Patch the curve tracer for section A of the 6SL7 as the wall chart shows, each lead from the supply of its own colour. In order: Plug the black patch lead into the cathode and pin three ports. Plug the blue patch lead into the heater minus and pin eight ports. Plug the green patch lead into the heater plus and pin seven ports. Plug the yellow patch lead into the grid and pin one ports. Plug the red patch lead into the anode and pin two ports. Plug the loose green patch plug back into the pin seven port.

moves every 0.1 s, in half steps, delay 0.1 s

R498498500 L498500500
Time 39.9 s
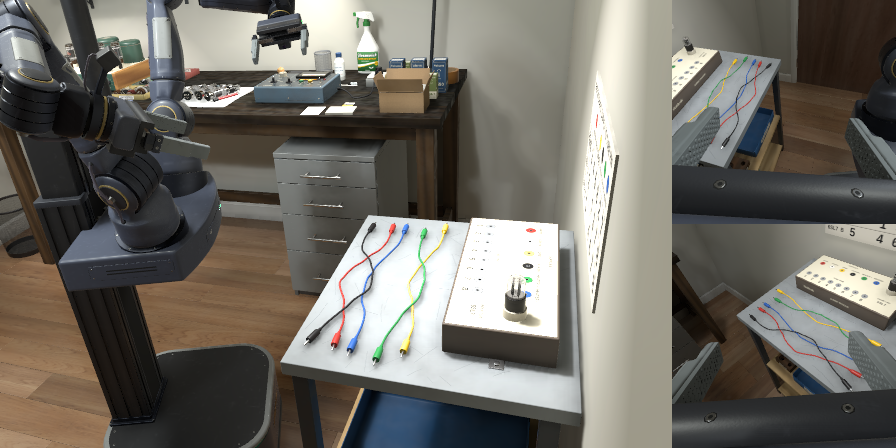C527 R438566466576546546548507413110e358525508 L460564603499542409401512507110e384525657

B503497495
B511490484
R502502498 B522481469
B531472455
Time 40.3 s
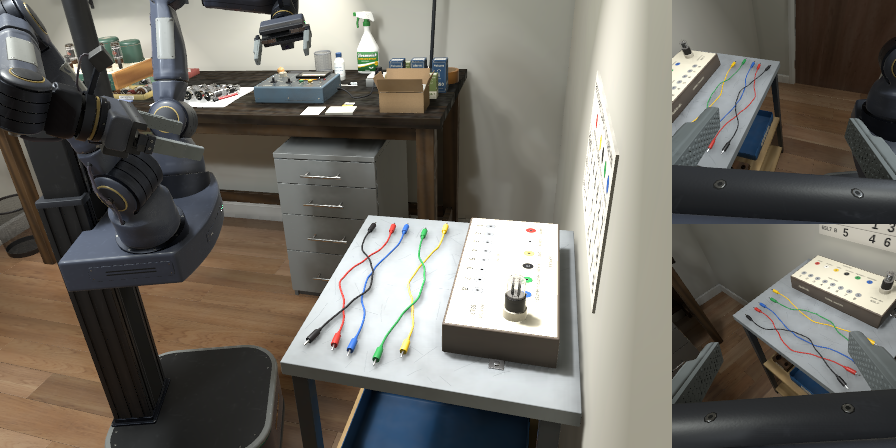C527 R437566460579546542544507410110e360525504 L465564595495542409401512511110e392525652

B538465444
B542460438
L500498498 B542459436
B540462439
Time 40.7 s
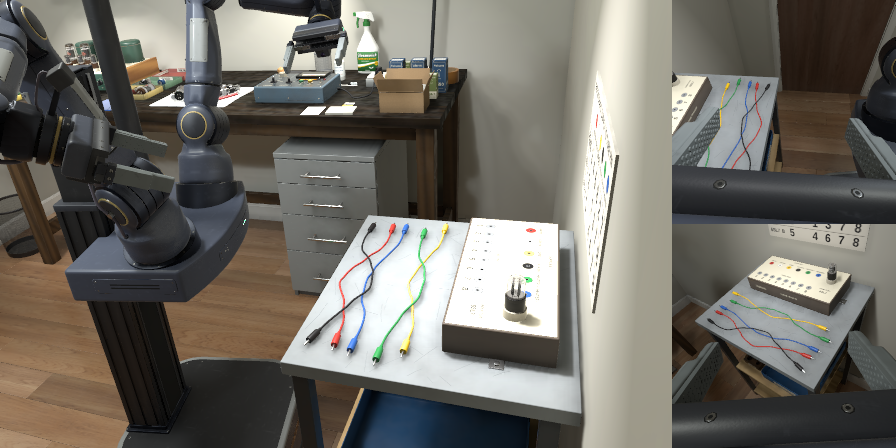C527 R434566435584546529529507405110e364525494 L483564564480542412404512527110e415525635

B535467447
B529473457
B519483473
B509492486
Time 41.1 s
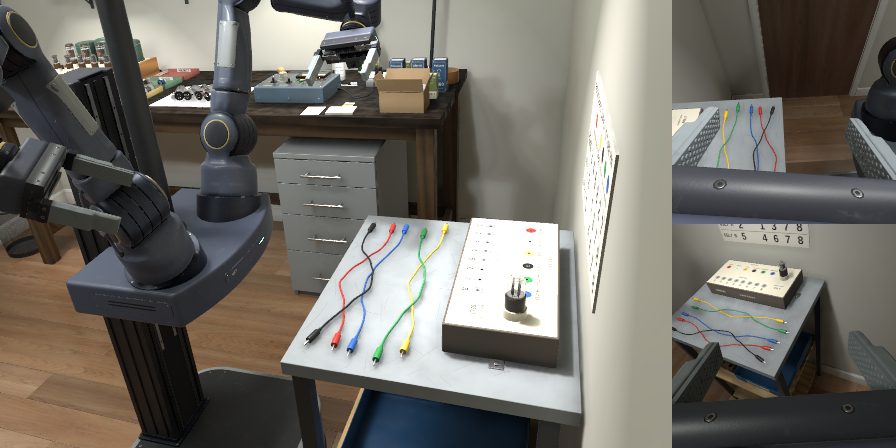C527 R427567412587546517515508401110e366525481 L494564533467543416409511541110e440525612

hold
hold
hold
hold
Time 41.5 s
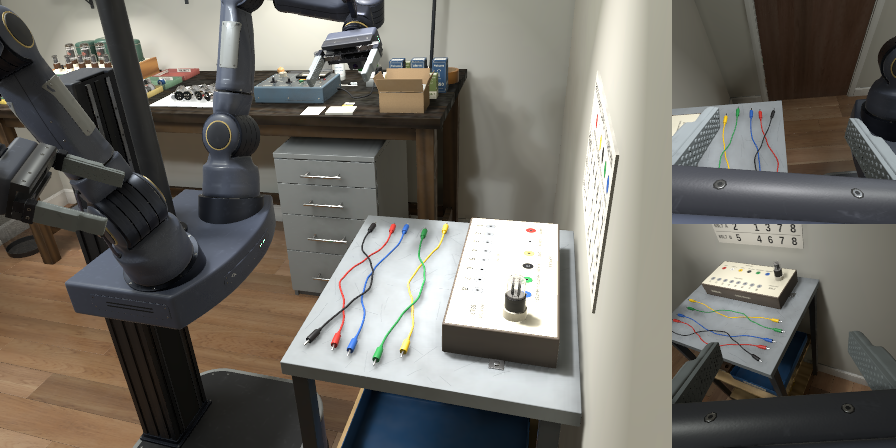C527 R425566412588546515513507401110e366525479 L494564531466542416410512542110e443525609

hold
hold
hold
R529518491489496506500 L520526488501500486500
R558540481478492512500 L540554476505498471500
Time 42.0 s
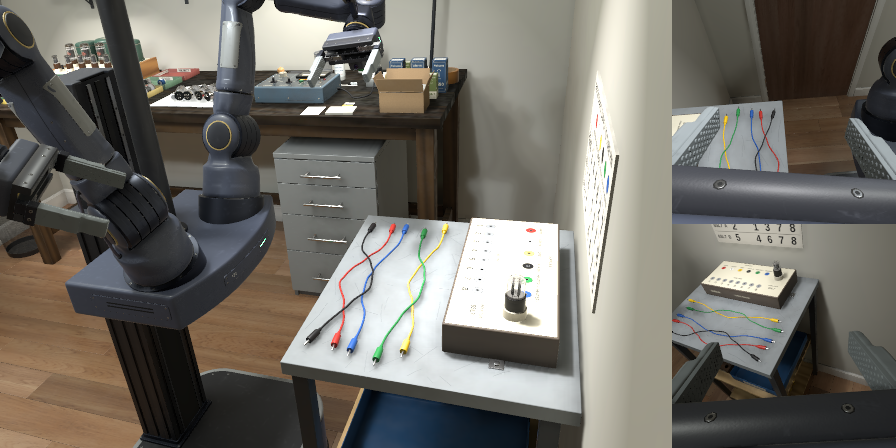C527 R426566411588546515513507401110e366525479 L495564531466542416410512542110e443525608

R573552478472490515500 L552568472506498464500
R573552477470490516500 L552566474506500464500
R573552477468488514500 L551566477507500462500
R571550479468488514495 L549562477507500462492
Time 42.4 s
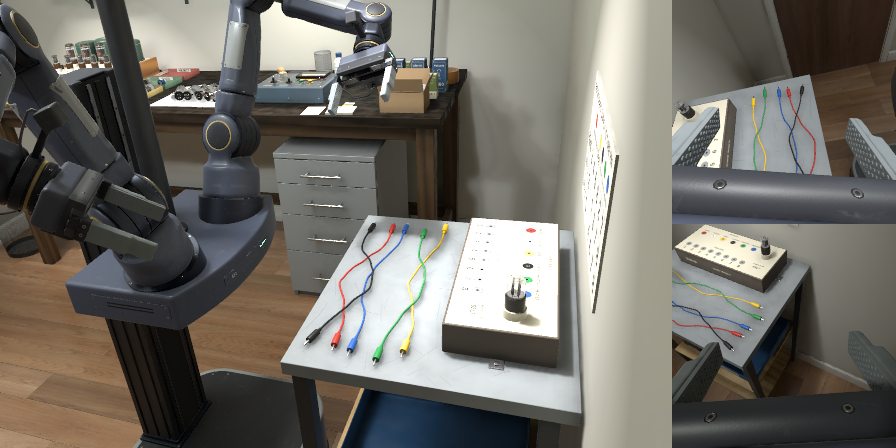C527 R440576406581557512521490403110e371524472 L505577525478552417415532542110e450526605

R569550479468488512500 L549562477507500462500
R571552479468488512490 L551562479507500462486
R569552479468488512500 L549560479508500464500
R566548482467488510485 L547558479506502464480
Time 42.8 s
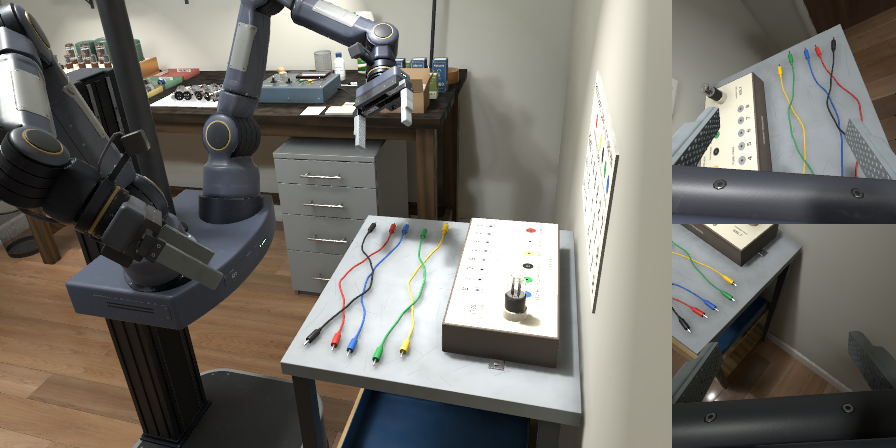C527 R458590400573568503534468411102e382524463 L518593519495561421429554545110e458527601

R568550482467486508500 L547560481507502462500
R566550482467486508495 L548558485508500464478
R566548484467486506500 L546556485508500464500
R566548484467486506494 L544556486510500464492
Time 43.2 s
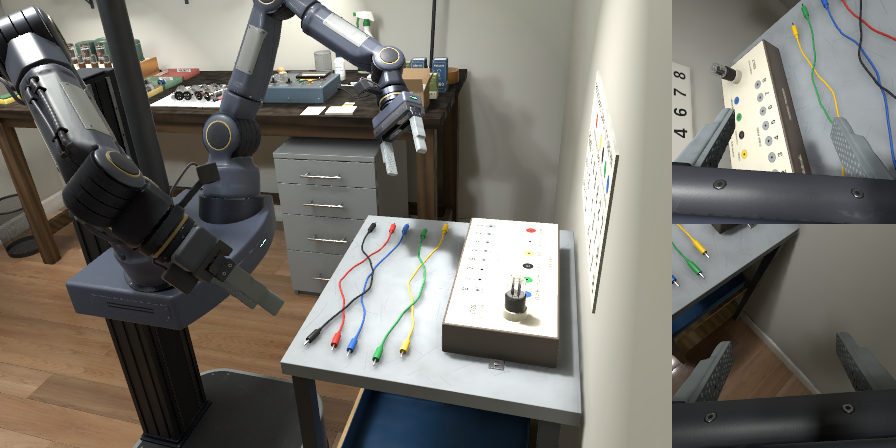C527 R471600396568573495544453424089e390525458 L527605514509563423445567549083e465530598

R567548486468484504500 L543554490510498464500
R565548488468484504493 L541550492510496464490
R563548490468484504500 L538546497512494465500
R564546494468484502491 L533542502514492467490
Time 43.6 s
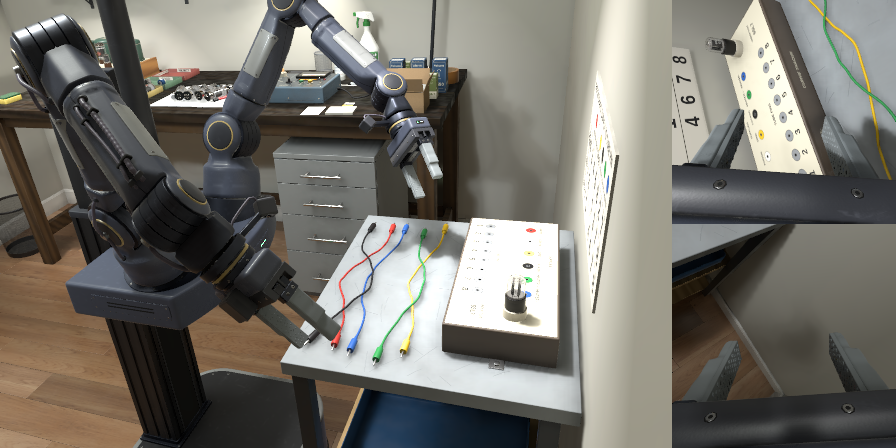C527 R488612392566573484556437446076e405529450 L538618511530563429467577555065e475535596

R564544496467484500500 L526536509517488469500
R565544500467484500488 L517530517517482472490
R563540511467486498500 L504516524516478477500
R559536522467488498485 L495508529514474479491
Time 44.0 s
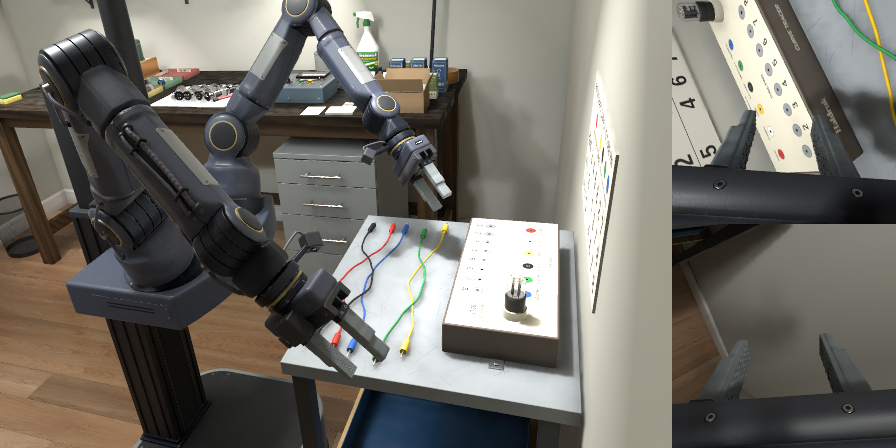C527 R501621392568570477562429467055e412533445 L543626513548563439477576561044e480539599

R540522540467498498500 L488502535513470481500
R523506557469510496487 L483500540513468483492
R500492569471520497500 L475496541514468485500e495492485
R481486577475526498494 L469498544514468489495e496492480
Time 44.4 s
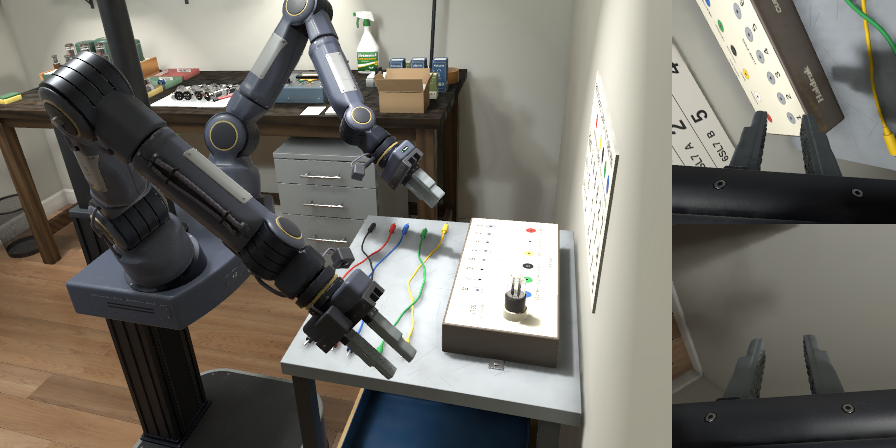C527 R511627402568560458561422487028e414538438 L540627521570559461474573564027e479538598

R466488579481528506500 L467504545515466493500e495490470
R456494579486530513500 L464506545516466497500e496492464
R450502574491530520500 L463512543519468503500e500496465
R448510571494528525500 L461516542521468506500
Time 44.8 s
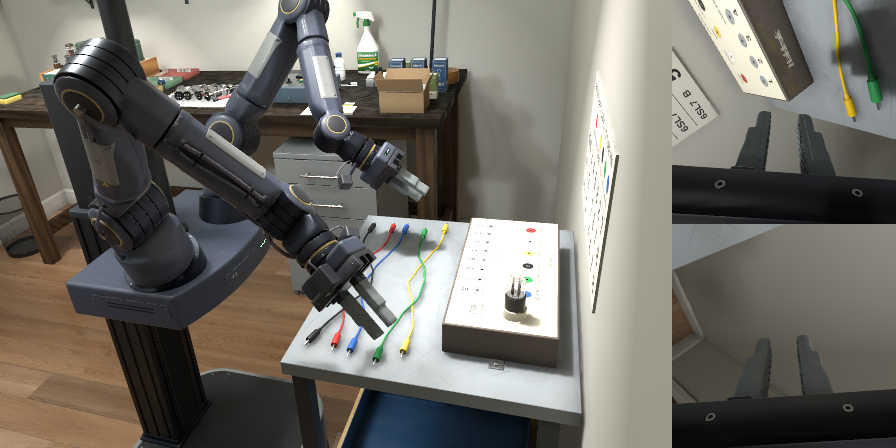C527 R505625417557557440562423485022e418536444 L534627529579559483464568564022e478537593

R450520562499522529500 L462522537520470509500
R454524557504518532500 L464524535521472513500
R455530553508516533500e534510508 L463528533521472516500
R458534550510516535500e537516503 L465528529522472518500
